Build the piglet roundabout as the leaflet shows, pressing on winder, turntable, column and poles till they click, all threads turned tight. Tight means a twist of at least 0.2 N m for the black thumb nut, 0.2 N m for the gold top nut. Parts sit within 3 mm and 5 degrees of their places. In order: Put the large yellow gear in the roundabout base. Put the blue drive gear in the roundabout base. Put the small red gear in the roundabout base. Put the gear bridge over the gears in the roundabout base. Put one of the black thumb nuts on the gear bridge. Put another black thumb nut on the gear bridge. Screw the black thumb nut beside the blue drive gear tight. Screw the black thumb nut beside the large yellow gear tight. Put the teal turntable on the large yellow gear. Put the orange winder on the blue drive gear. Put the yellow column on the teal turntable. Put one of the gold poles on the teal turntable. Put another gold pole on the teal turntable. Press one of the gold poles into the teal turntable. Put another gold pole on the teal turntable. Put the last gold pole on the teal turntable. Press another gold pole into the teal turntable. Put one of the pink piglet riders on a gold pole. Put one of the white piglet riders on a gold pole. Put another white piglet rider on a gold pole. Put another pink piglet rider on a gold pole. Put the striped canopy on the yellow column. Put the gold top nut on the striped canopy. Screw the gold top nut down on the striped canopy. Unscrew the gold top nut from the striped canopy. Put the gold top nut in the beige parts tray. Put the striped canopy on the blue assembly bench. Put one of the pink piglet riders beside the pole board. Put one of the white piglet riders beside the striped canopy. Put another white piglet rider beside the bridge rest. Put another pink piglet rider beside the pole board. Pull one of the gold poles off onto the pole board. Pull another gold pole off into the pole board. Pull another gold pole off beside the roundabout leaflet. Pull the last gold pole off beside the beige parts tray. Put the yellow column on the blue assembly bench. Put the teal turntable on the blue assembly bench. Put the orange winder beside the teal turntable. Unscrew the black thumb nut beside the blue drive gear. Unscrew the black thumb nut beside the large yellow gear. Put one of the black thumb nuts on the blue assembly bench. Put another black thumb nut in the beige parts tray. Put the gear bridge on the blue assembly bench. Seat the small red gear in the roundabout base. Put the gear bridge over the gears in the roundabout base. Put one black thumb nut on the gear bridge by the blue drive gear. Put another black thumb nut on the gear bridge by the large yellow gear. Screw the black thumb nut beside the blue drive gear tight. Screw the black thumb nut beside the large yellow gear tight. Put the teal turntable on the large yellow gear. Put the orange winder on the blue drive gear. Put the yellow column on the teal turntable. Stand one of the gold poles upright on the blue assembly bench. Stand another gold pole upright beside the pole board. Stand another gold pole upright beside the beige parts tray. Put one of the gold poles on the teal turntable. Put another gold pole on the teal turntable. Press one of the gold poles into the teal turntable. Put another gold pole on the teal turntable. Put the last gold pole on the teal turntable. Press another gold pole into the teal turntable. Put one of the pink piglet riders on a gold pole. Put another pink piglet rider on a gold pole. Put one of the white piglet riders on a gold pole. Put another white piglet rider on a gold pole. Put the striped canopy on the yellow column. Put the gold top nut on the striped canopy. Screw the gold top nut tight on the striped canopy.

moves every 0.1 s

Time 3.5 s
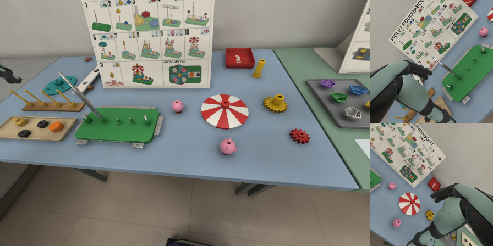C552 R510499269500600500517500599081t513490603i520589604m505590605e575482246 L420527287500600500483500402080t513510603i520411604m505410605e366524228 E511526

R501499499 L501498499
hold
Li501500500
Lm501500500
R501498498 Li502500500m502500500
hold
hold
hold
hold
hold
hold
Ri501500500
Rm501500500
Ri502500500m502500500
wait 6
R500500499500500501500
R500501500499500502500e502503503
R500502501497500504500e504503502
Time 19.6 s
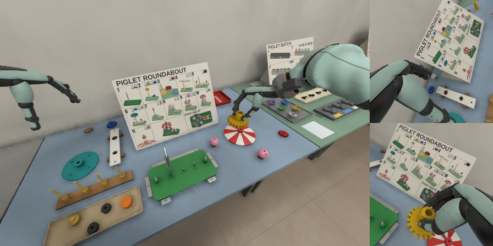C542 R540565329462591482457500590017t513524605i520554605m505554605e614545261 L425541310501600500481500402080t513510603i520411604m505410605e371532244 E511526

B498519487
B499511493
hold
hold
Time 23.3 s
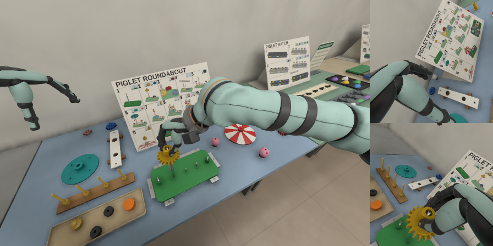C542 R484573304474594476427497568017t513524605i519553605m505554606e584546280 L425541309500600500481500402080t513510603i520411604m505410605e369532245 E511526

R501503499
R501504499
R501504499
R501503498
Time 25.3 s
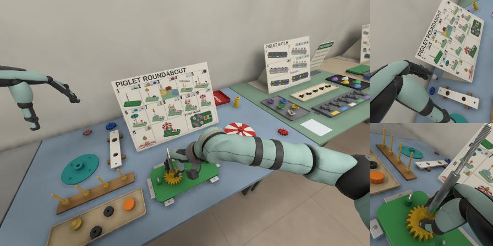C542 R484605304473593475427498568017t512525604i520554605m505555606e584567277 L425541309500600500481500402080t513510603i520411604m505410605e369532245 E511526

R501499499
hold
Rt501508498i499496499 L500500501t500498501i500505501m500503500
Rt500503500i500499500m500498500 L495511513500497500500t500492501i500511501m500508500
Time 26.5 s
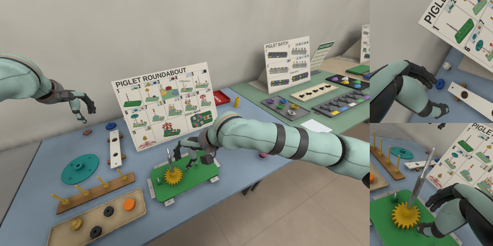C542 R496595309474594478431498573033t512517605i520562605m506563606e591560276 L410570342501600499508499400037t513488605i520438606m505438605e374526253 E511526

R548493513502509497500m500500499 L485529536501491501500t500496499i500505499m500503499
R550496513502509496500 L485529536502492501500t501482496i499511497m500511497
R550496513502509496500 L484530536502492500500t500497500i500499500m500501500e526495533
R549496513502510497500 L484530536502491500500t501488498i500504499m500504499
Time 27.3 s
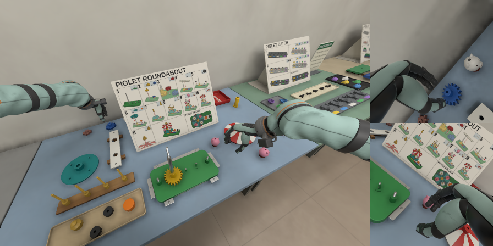C542 R540594322478597490455499589033t512516605i520562605m505562605e614553257 L396597374500600498533498406028t513481605i520440606m505440605e397526281 E511526

R549502513501510497500 L493522515502496500500
R549504512501510496500 L497512506
R549506512501510496500
R548507513501510496500
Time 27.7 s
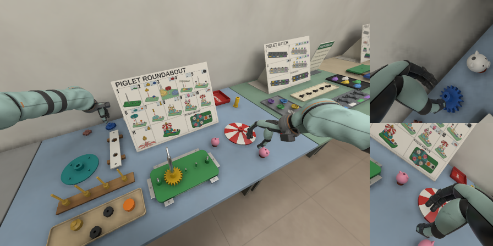C542 R562596328482598494469500595033t512516605i520562605m505562605e620552249 L395602377501600500535500407029t513481604i520440606m505440605e401532285 E511526

R548507514501510496500
R548507514501510496500
R548508513501509496500
R544506512501509496500
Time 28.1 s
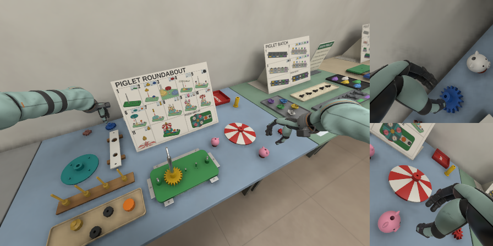C542 R583600335486599497483500599033t512516605i520562605m505562605e622552245 L395602377500600500536500407029t513481604i520440606m505440605e401532285 E511526

R536504510501508496500
R520502505
R506500501
R500499499
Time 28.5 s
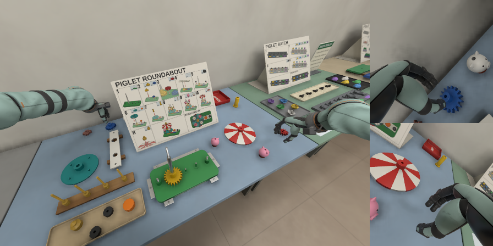C542 R591602337489599499489500599033t512516605i520562605m505562605e623553244 L395602377500600500536500407029t513481604i520440606m505440605e401532285 E511526

hold
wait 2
R499498499
L501497498
hold
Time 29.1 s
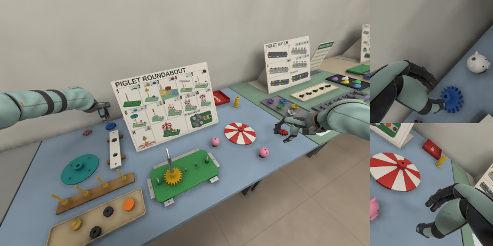C542 R591602337489599499489500599033t512516605i520562605m505562605e623553244 L395602377500600500536500407029t513481604i520440606m505440605e401532285 E511526

hold
hold
L500501497
L500502497
hold
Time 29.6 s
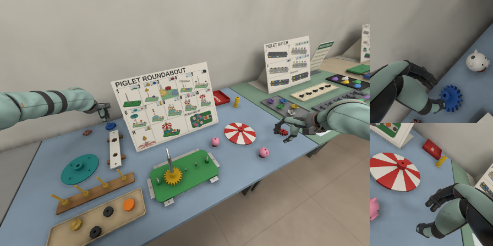C542 R590602337489599499489500599033t512516605i520562605m505562605e623553244 L395603377500600500536500407029t513481604i520440606m505440605e401532285 E511526

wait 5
L501498497
hold
hold
hold
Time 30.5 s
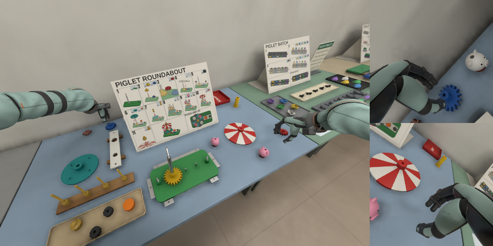C542 R590602337489599499489500599033t512516605i520562605m505562605e623553244 L395603376500600500536500407029t513481604i520440606m505440605e401532285 E511526

R500497499 L500496498
Re500501503 Le500502501
R499497499e502505503 L500496498e498505501
Re503510504 Le495508500
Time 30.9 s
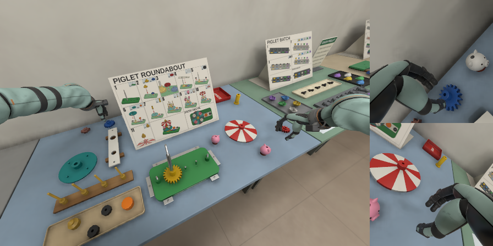C543 R590597335489599499489500599033t512516605i520562605m505562605e623550243 L394598374500600500536500407029t513481604i520440606m505440605e400528282 E511526

Re504511503 Le493509499
Re504512504 L500497499e493511499
R500497498e504513504 L500497498e493513499
R500498498e503512504 L500498498e495512500
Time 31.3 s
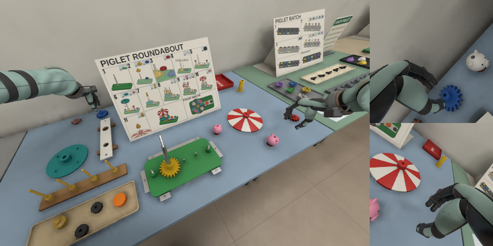C546 R588586328489599499488500599033t512516605i520562605m505562605e624542237 L393587367500600500536500407029t513481604i520440606m505440605e394520273 E511526

R501499499e501509504 L500499499e497511501
Re499505504 Le501507503
hold
hold
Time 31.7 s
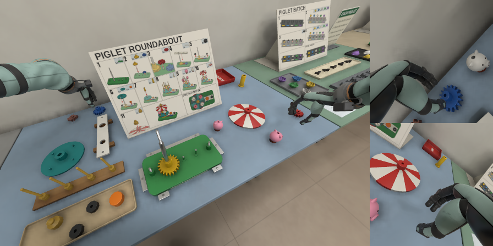C547 R588582327489599499488500599033t512516605i520562605m505562605e624541235 L392584365500600500536500407029t513481604i520440606m505440605e392520271 E511526

L501499498
hold
hold
L500509499500500501500
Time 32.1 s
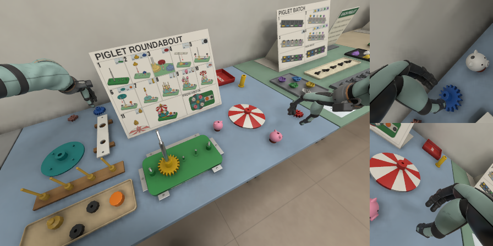C547 R588583327489599499488500599033t512516605i520562605m505562605e624541236 L392584365500600500536500407029t513481604i520440606m505440605e392520271 E511526

L500519500
L501519500
L501514500
L500507499
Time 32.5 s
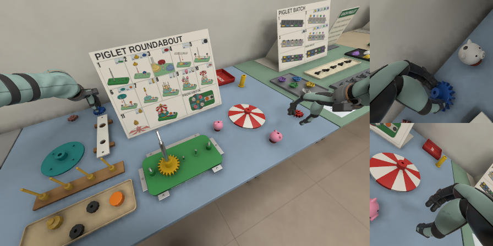C547 R588583327489599499488500599033t512516605i520562605m505562605e624541235 L392592366500600500536500407029t513481604i520440606m505440605e394522274 E511526

hold
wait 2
Lt500497500i500504500m500503500
Lt500495500i500506500m500505500
Li500506500m500505500
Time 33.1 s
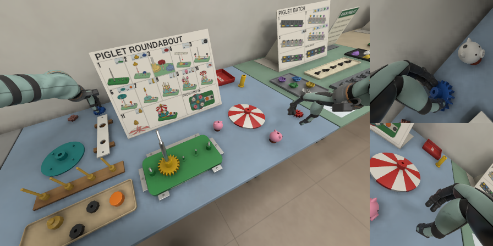C547 R588583327489599499488500599033t512516605i520562605m505562605e624541236 L392593366500600500536500407024t513479604i520443606m505442605e394522274 E511526

Lt500496500i500506500m500505500
Lt500496500i500506500m500505500
Li500501500m500505500
Lt500502500m500505500
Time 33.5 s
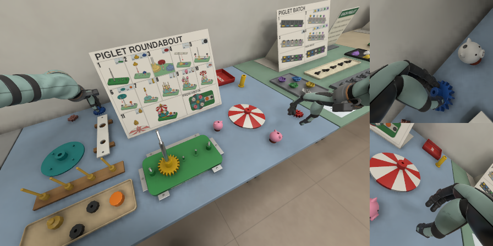C547 R588583327489599499488500599033t512516605i520562605m505562605e624541236 L392593366500600500536500407014t513475604i520449606m505448605e394522274 E511526

Lm500505500
Lt500498499i500503499m500501499
Lt500493499i500505499m500501499
L501496497
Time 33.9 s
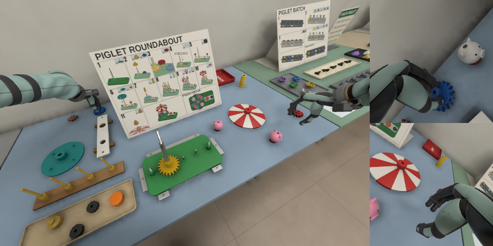C547 R588583327489599499488500599033t512516605i520562605m505562605e624541236 L392593366500600500536500407013t513475604i520450605m505451605e394522274 E511526

L501486495t500495499
L502476491500501500500t501495499m500502499
L506472476500502500500t501494499i499504499m500503499
L510473461500504500500t501493498m500504498
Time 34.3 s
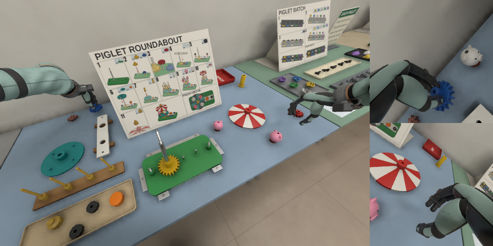C547 R588583327489599499488500599033t512516605i520562605m505562605e624541235 L394585361499600500535500406011t513474604i520450605m505451605e389518268 E511526

L511474455500505500500t501492498i499505498
R499498499 L512475454499505500500t501491497
L512476454498505500500i499505498
L512476454499505499500t501491497
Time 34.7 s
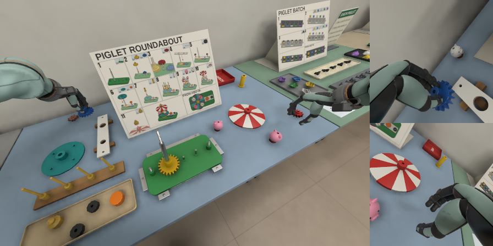C547 R588583327489599499488500599033t512516605i520562605m505562605e624542236 L399574342499600501527501404010t513474604i520450605m506451605e374523251 E511526

L512475454499505499500e479529473
L512475454498505500500e486522478
L512475454498505500500
L512475455498505500500
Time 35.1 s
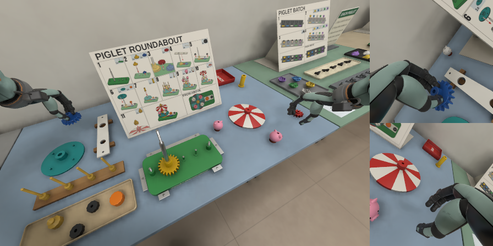C547 R588583327489599499488500599033t512516605i520562605m505562605e624542236 L404564322500600502520502402010t513473604i520450605m506451605e366536239 E511526

L512475455498505500500
L512475455499505500500
L511476456499504500500
L510478461498504500500
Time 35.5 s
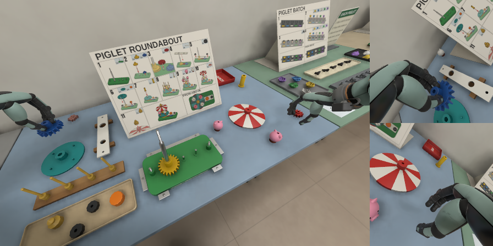C547 R588583327489599499488500599033t512516605i520562605m505562605e624542236 L409553303500600502513502401010t513473604i520450605m506451605e363542232 E511526

L506486476
hold
L501498498
hold
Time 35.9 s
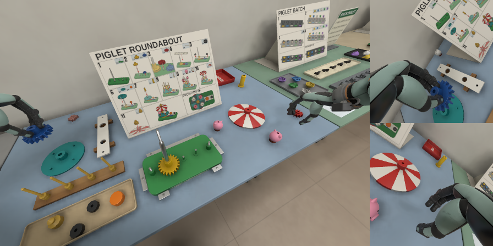C547 R588583327489599499488500599033t512516605i520562605m505562605e624542236 L410550297500600500511500401010t513473604i520450605m506451605e363542231 E511526

R500497498 L500497498
R500489498e498500501 L500491497e500488497
R500479498501500500500e496495500 L500482497501500500500e499475492
R500473497e494488499 L500475496e499466491
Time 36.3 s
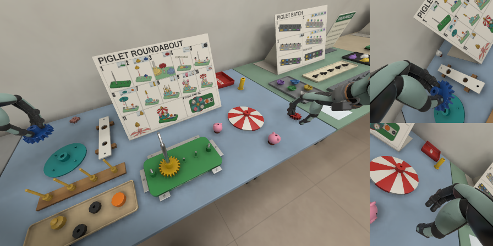C546 R588582329489599499488500599033t512516605i520562605m505562605e624544237 L411550299500600501511501401010t513473604i520450605m506451605e363541231 E511526

R500475497e493487500 L500474496e500464493
R500481499e492490502 L500478499e500468496
R500489501e492493503 L501486502e500473497
R500497502499501500500e494500503 L501495503499500500500
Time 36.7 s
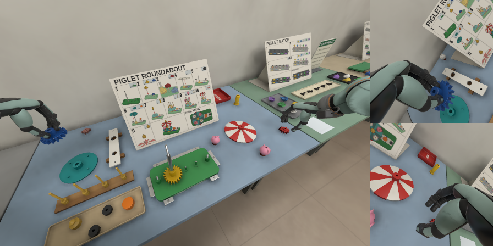C542 R590588337489599499488499599033t512516605i520562605m505562605e623553245 L413555307500600501510501401010t513473604i520450605m506451605e364541238 E511526

R500502501e496505505
L500499500
hold
hold
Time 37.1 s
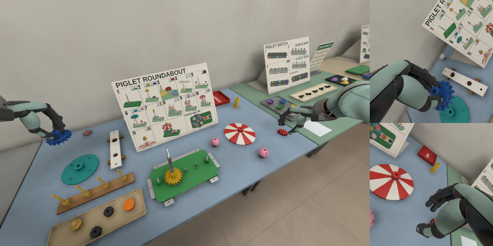C542 R590590338489599498489500599033t512516605i520562605m505562605e622555246 L413557308500600500510500401010t513473604i520450605m506451605e365541238 E511526

hold
B499506500
B499514500
R497497499 B499517500
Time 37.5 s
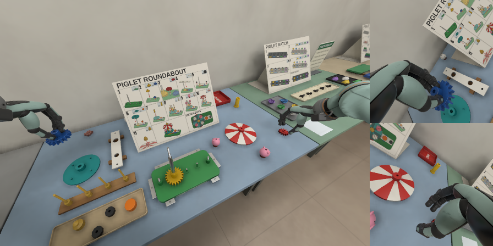C542 R590590338488599499489500599033t512516605i520562605m505562605e621555246 L413556308499600500510500401010t513473604i520450605m506451605e363541238 E511526

B499511500
hold
hold
hold
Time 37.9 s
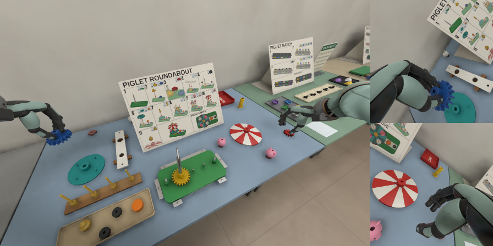C542 R591590338489599499489500599033t512516605i520562605m505562605e623555245 L413557308500600500510500401010t513473604i520450605m506451605e365541238 E511526

hold
hold
hold
hold
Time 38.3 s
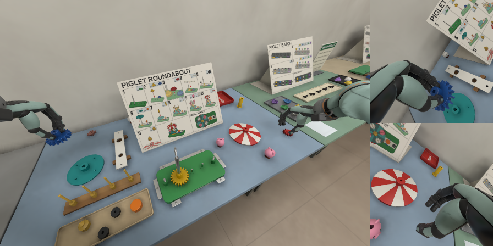C542 R591590338489599499489500599033t512516605i520562605m505562605e623555246 L413557308500600500510500401010t513473604i520450605m506451605e365541238 E511526

Li498506498
hold
hold
hold
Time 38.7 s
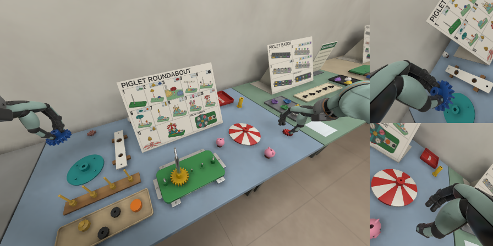C542 R590590338489599499489500599033t512516605i520562605m505562605e622555246 L413557308500600500510500401010t513474604i519450605m506451605e365541238 E511526

L501499499
L502500500e501501505
L504501500e501504508
L506501501e501503509
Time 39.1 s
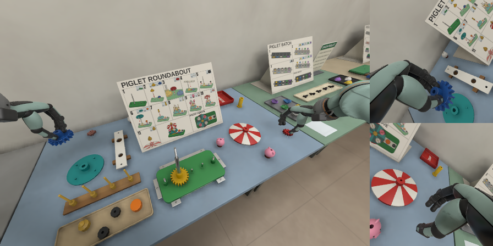C542 R591589338489599499489500599033t512516605i520562605m505562605e622555246 L414558309500600500510500401010t513474604i519450605m506451605e365542239 E511526

L508502501e502501510
L510503502e503503514
L513502503e503503516
L515502504500502500500e504501517
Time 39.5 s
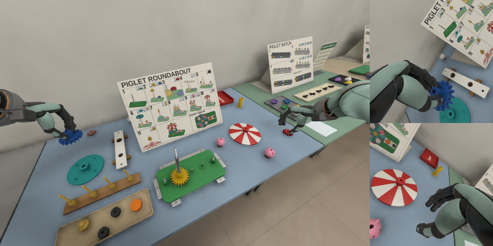C542 R591589338489599499489500599033t512516605i520562605m505562605e622555246 L419559311500600500510500401010t513474604i519450605m506451605e366543245 E511526

L518501504e505499519
L520500503501502499500e506495517
L521500503501503499500e506494516
L521499503500504499500e508493518
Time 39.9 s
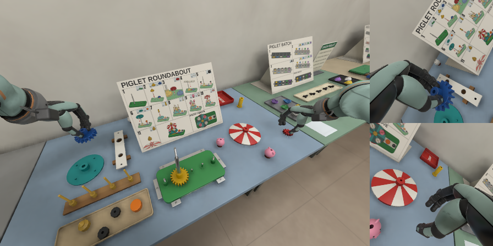C542 R590589338489599499489500599033t512516605i520562605m505562605e622555245 L428560313500600500506500400010t513474604i519450605m506451605e368542252 E511526

L520497503500504500500e508492518
L519497502500503500500e508495519
L518496501500503499500e508500520
L519496500501504499500e510505523
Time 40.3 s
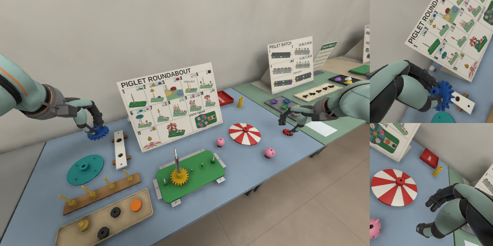C542 R590589338489599499489500599033t512516605i520562605m505562605e622555245 L437560314500600499501499400010t513474604i519450605m506451605e372539260 E511526

L523495500501505499500e513509529
L528492500500505499500e518507535
L533490499500506499500e523503537
L536488497501507499500e524498534
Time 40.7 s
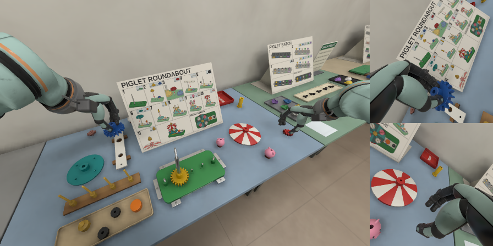C542 R590590337489599499489500599033t512516605i520562605m505562605e622555245 L450557314500600500493500400010t513474604i519450605m506451605e379541273 E511526

L536486495501507499500e526491530
L533484493500506500500e525485525
L529484491500504500500e521480518
Re499503502 L524485491500503499500e517480511
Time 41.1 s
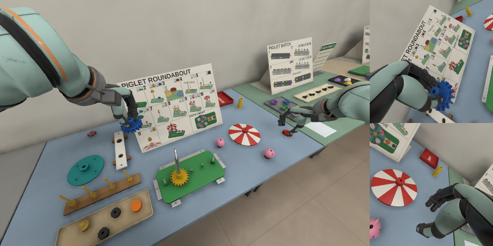C542 R590590338489599499489500599033t512516605i520562605m505562605e622555245 L464551312499600500485500401010t513474604i519450605m506451605e389534284 E511526

L518487492e512481505
L513487494500501499500e508483502
L509489494e506487501
L506492495e505490500
